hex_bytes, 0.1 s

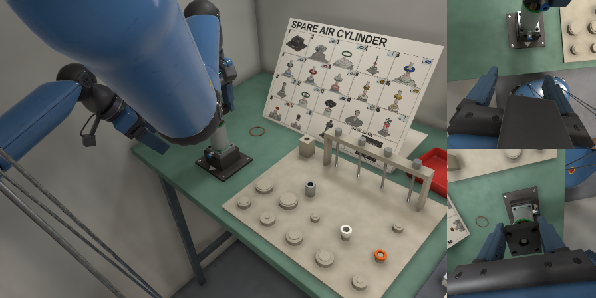R -82 454 727, 0 100 0, -75 0 -66, 56. L -237 476 679, 45 86 22, 45 0 -89, 80. Base. Camera 1431, -10 61 78, 99 15 0

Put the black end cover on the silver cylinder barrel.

7FD7FF85880080080083280080080080080080025E800800800
